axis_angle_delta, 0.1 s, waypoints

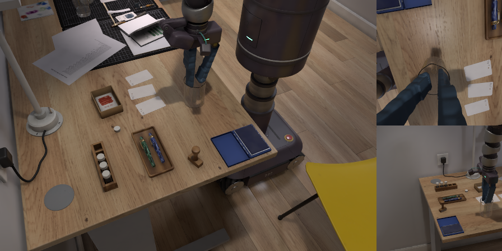R 441 162 95, 5 1 -100, 100 0 5, 18. Camera 755 815 724, -28 -59 -76, -91 41 1

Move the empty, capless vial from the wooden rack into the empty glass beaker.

position: -0.1 0.0 1.4; rotation: 0.06 -0.99 0.10 0.3; gripper: 1.8
